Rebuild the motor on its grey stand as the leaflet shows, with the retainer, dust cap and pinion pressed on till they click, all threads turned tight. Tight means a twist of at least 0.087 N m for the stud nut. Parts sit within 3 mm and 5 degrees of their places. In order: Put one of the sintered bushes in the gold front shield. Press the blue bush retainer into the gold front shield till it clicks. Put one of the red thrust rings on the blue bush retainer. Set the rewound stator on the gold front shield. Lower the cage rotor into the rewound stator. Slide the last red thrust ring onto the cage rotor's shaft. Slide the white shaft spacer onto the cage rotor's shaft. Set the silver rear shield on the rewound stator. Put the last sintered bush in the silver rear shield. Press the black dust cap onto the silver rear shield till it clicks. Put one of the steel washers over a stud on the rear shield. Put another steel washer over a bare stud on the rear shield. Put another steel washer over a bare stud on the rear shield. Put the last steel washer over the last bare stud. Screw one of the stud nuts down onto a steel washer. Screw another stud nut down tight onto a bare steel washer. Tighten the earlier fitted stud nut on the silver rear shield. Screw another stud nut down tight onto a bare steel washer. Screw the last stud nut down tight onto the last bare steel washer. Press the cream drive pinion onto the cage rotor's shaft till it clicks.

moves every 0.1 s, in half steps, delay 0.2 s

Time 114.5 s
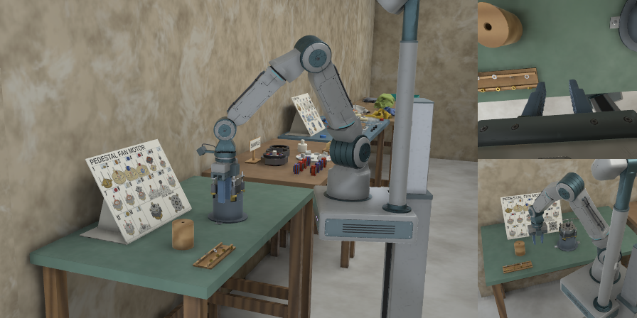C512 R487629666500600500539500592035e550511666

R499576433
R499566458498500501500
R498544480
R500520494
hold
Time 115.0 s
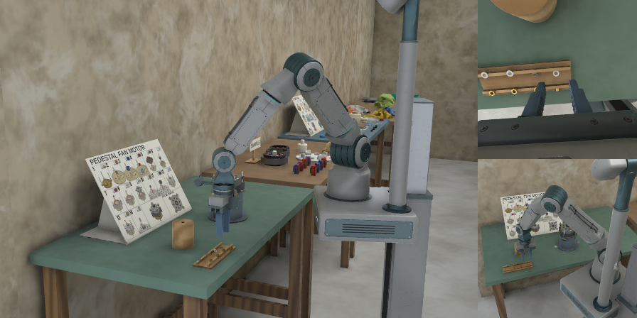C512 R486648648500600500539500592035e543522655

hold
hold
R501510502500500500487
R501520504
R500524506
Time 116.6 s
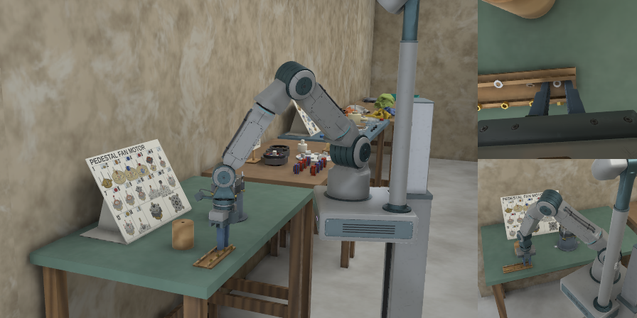C512 R486656649500600500539500592022e538527654

hold
R499504498498500501497
hold
R500504500500500500497
hold
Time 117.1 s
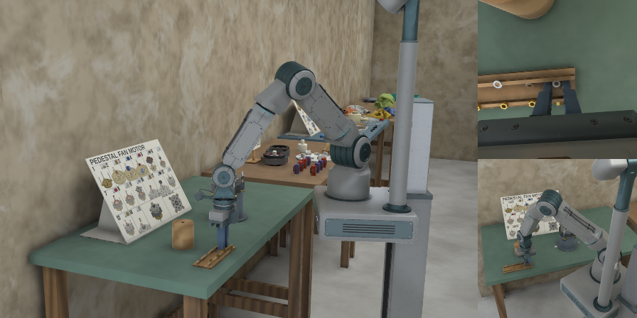C512 R487656649500600500539500592016e538526655

R499504498500500500497
hold
hold
hold
hold
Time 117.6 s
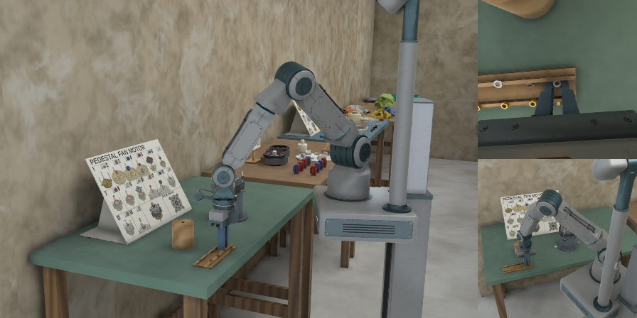C512 R486656649500600500539500592011e538527654

R502502499
R504496499
R502476499
R501450504
R503426522e538454521
R506412544e545444534
R508412571
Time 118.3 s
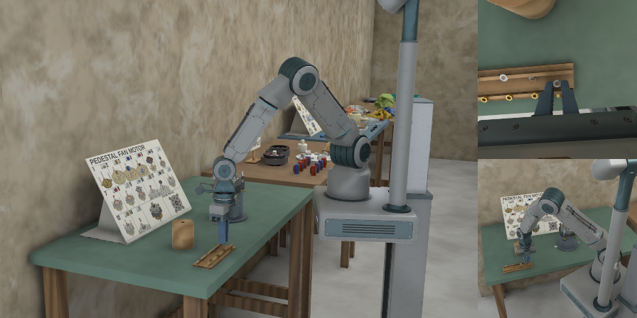C512 R487647651500600500539500592011e543521657

R510418589
R510428602
R512434608
R513440611
R512444614
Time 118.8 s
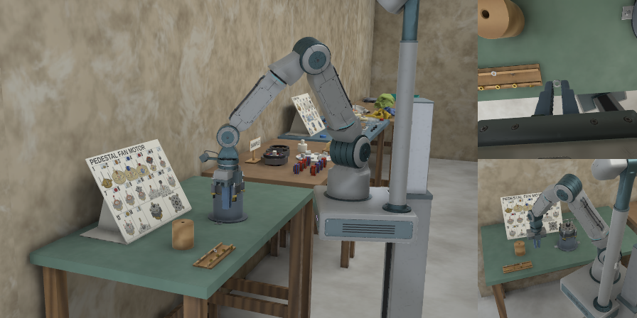C512 R490626673500600499539501592012e553506673

R512450616
R512454616
R513458611
R513464605502500499500
R511476587
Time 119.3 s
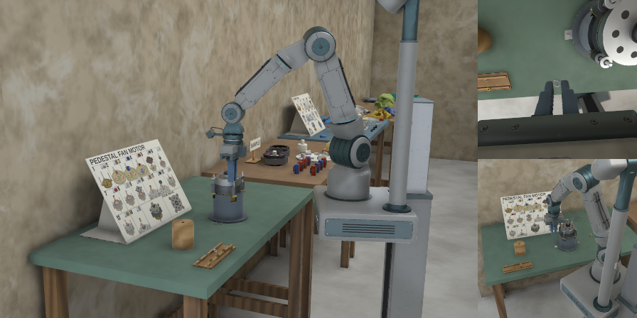C512 R494613703500600499539501592012e561499690

R508488563e502498512
R502498533
R501500508
R500500500
hold
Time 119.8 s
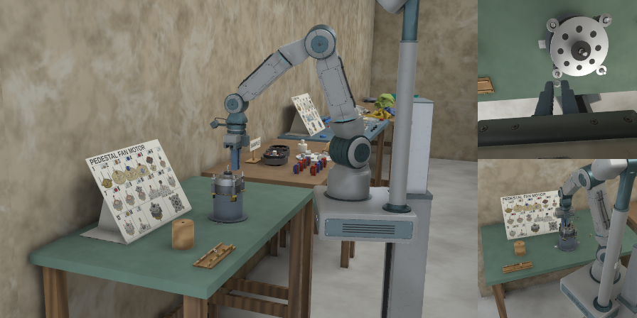C512 R496610717500600500539500592011e562498694

R500502500
R499514503
R499526503
R501528502
R500522500
R500518500
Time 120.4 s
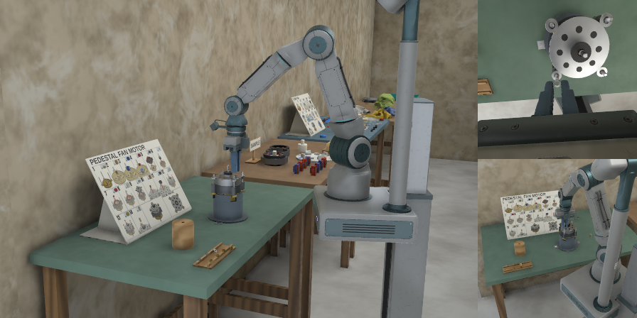C512 R496613717500600500539500592011e559499693

R498518501
R500518500
R502516499
R500510500
hold
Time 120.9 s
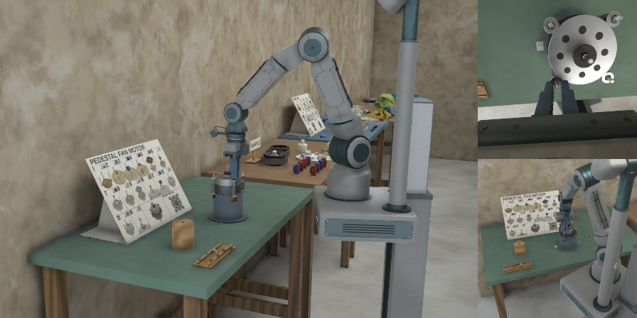C512 R496618717500600500539500592011e555500692

hold
R500500500500500500511
hold
hold
hold
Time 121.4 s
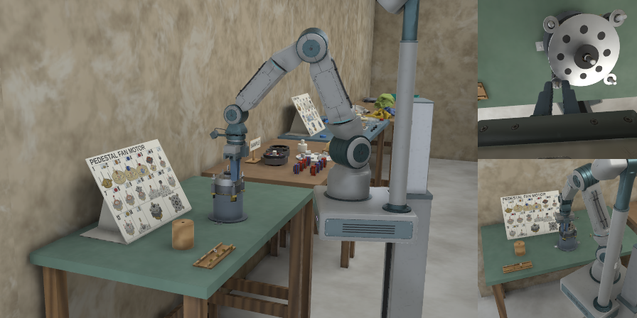C512 R496619717500600500539500592022e555501692

hold
R501490502
R501478502
R500466500
R499462492500496500500
R489472453500476500500
R479488410500454500500
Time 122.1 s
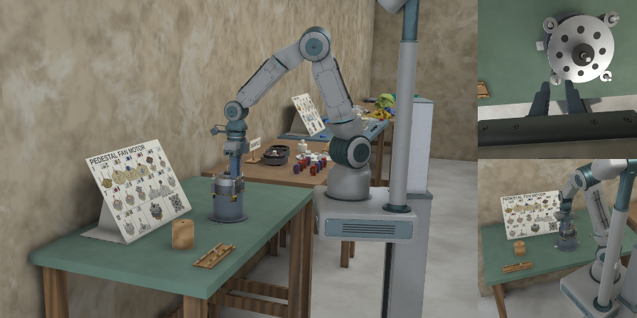C512 R496614717500600500539500592022e560499693

R472508383500442500500
R471520377500438500500
R473530376500436500500
R472534375500436500500e468526447
R473538376500438500500
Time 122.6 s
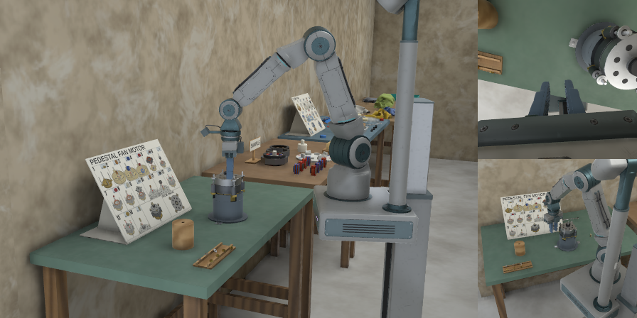C512 R489614692500600500494500600022e557501686

R473542378500438500500
R472544383498438501500
R472548383498438501500
R473552385498440501500
R474558388501442502500
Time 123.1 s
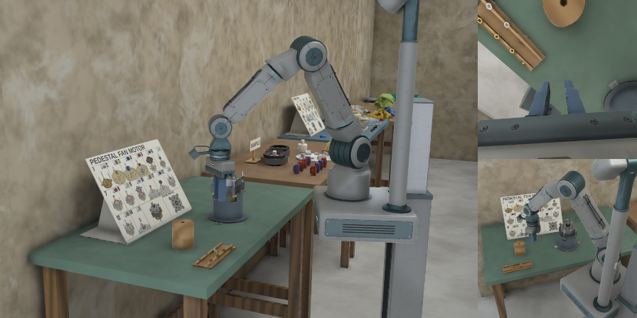C512 R482625660501600500441500580022e546511672

R476564399501448502500
R479568410498454501500
R486564437498468501500e466554461
R491554465498482501500
R496532487
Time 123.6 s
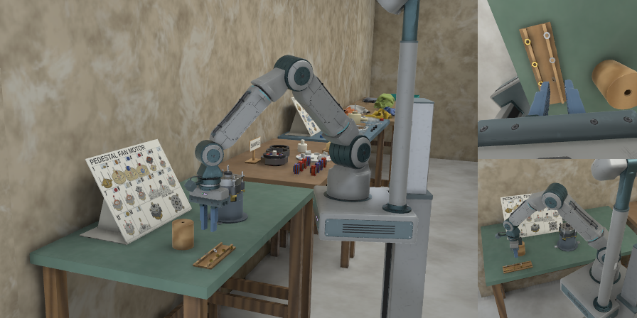C512 R475641633501600500410501544022e535526660

R497512499
R499500503501500502500
hold
hold
R501518504
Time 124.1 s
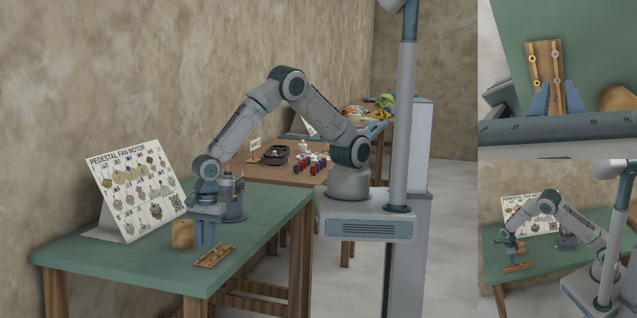C512 R474647631500600500408500539022e533529658

R502534506
R501540504
R501532502
R501518502
R500506500
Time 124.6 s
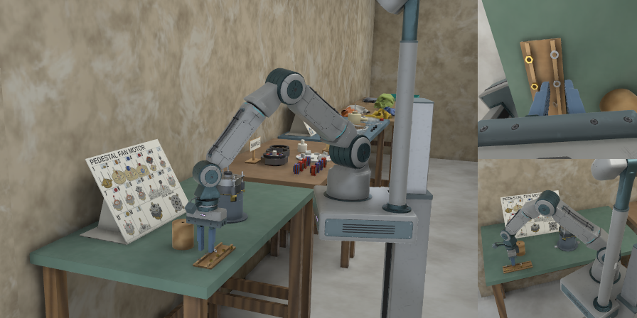C512 R475654631500600500408500539022e530532657

hold
hold
R500500500500500500487
hold
hold
hold
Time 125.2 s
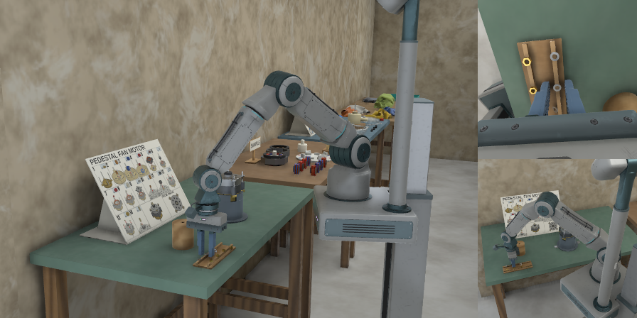C512 R475655631500600500408500539011e530533656

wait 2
R501478502
R501456504
R502430520
R503416543
R503410573
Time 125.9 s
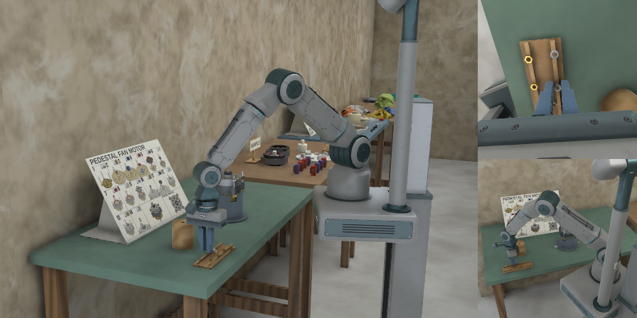C512 R475649632500600500408500539011e533528659

R506416595
R507426605
R509434611e535450562
R508440615e536456558
R509444617
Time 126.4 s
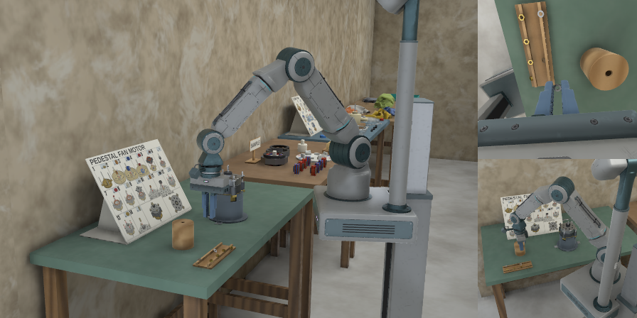C512 R476628654500600500408500539011e542511676

R507450620
R508454621
R508456621
R508460621
R508464623
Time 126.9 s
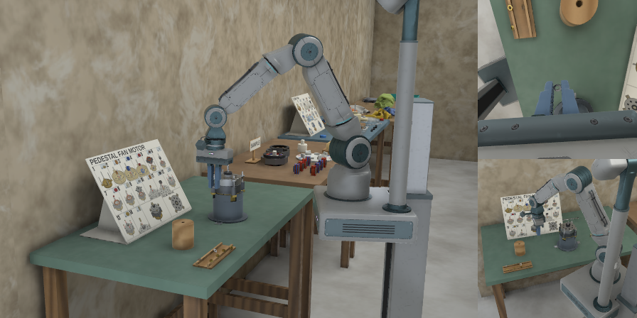C512 R479614685500600500408500539011e551503691

R509468625
R510470627
R508476628
R508486628502500499500
R508498621e483508526
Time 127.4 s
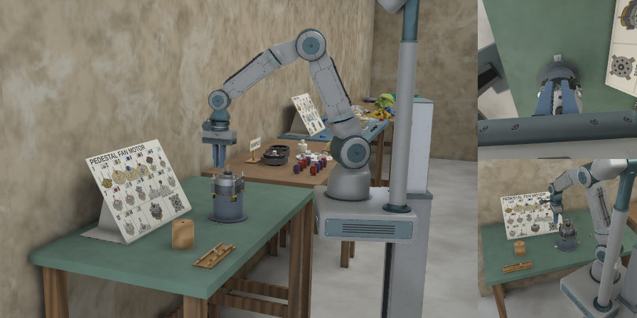C512 R482605718500600499408500539011e555500703

R507518599
R504534570
R503534537
R502522512
R500510500
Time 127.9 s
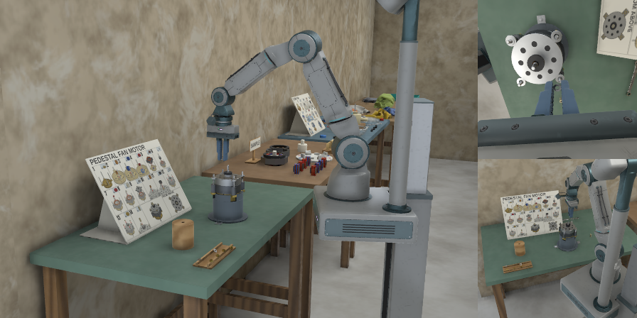C512 R484608743500600499408500539011e549503709

hold
hold
hold
R500512500
R500524500
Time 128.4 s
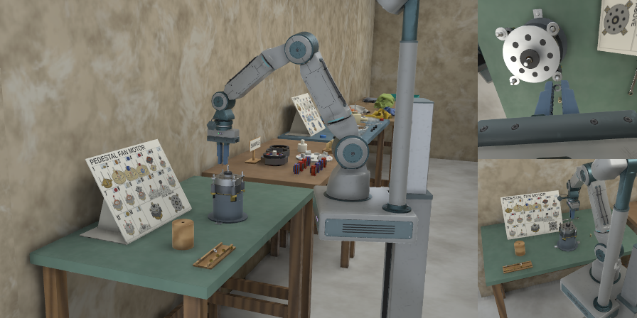C512 R484610744500600500408500539011e549503709

R500526500
R500522500
R500518500
R500518500
R500516500
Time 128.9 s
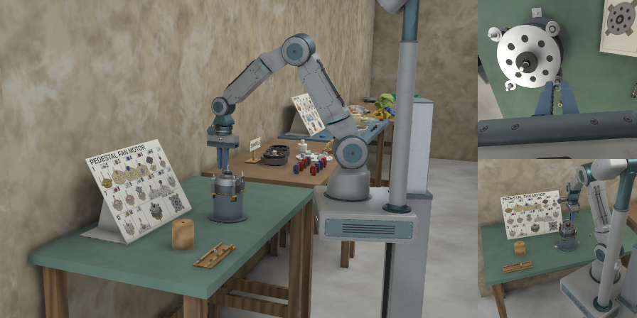C512 R484616743500600500408500539011e546505710

R501514502
hold
R500502500
hold
hold
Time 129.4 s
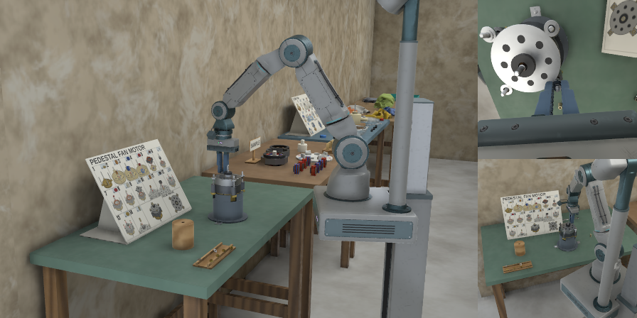C512 R484619744500600500408500539011e544506710

R500500500500500500511
hold
hold
hold
R500496500
R500480500
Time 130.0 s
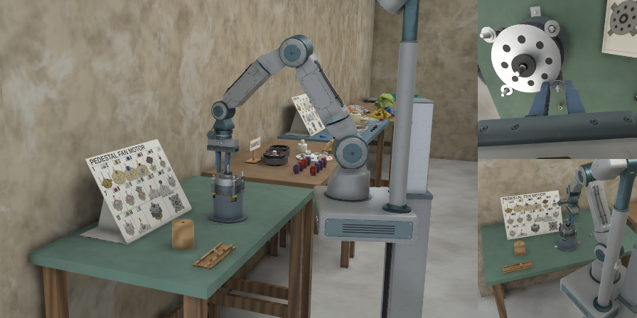C512 R484619743500600500408500539022e544506710

R500458500
R500434500
R499422492
R495444451
R490476404
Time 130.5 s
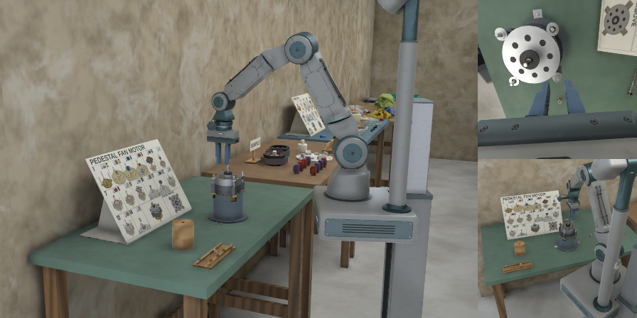C512 R484606743500600500408500539022e551502709

R488502378
R489514375
R488520378
R488524378e490506457
R487526376e485510454
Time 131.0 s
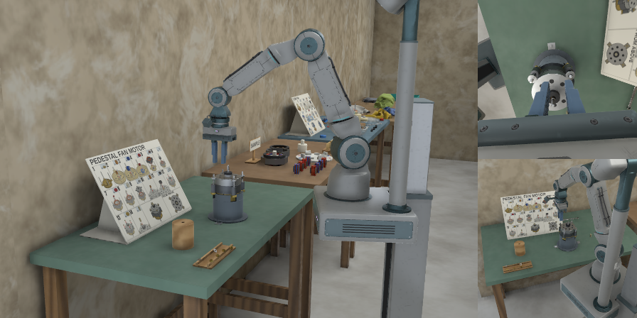C512 R480606714500600500408500539022e554500701

R487528376e481512454
R488530378498500501500e479516454
R488532380
R488532380
R488534380
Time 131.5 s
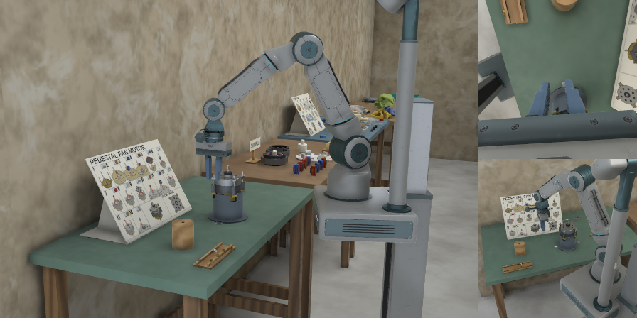C512 R477613682500600500408500539022e549504688

R488538380
R489542382
R490544384
R488546384
R489552388e473554431
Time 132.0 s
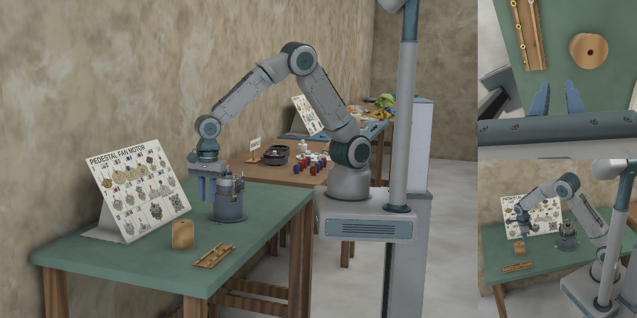C512 R473624651500600501408500539022e541513673

R490558392e475560430
R491564402e475562437
R492568416498500501500e474562447
R495564445e479554461
R496554470
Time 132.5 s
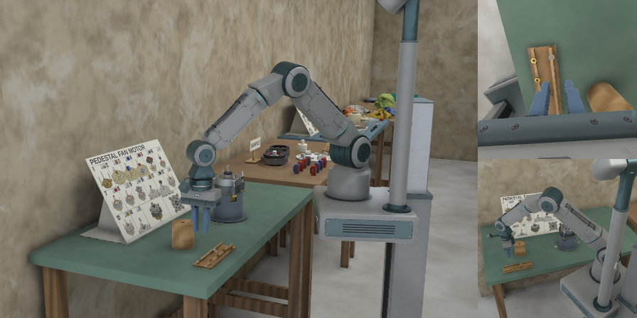C512 R470640624500600501408500539022e534529656

R499530490
R499510498
hold
hold
R499518504
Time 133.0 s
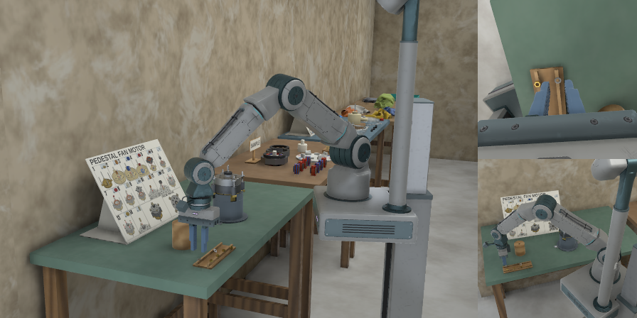C512 R470647620500600500408500539022e531535653

R502534506
R501540504
R501532502
R500518500
hold
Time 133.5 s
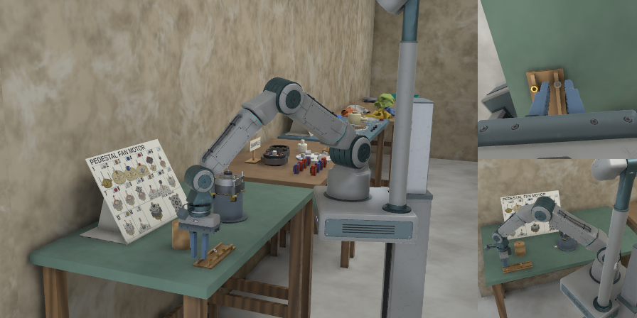C512 R470654621500600500408500539022e529538652

R500500500
hold
R501500502500500500487
hold
hold
hold
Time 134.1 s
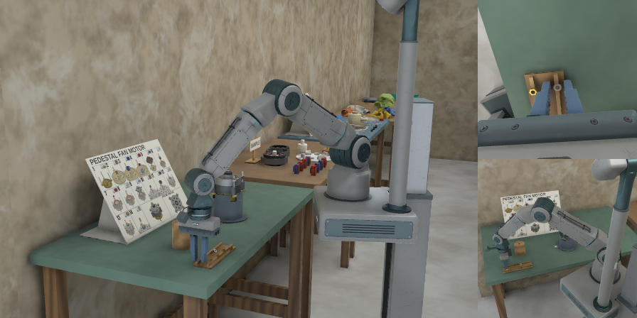C512 R470655621500600500408500539011e529539652

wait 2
R500484500
R501464504
R505438522
R510420545
R518416576
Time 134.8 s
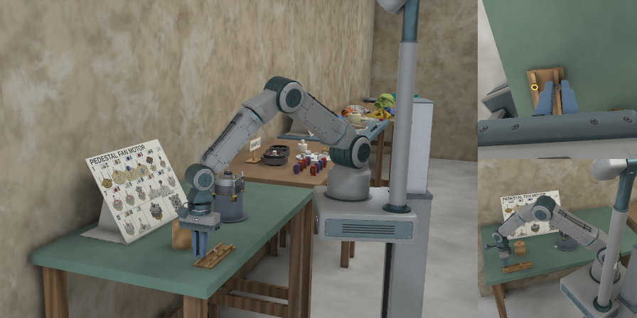C512 R470648622500600500408500539011e531534654

R526424599
R529434615
R531442620e543432568
R531448622
R534454624
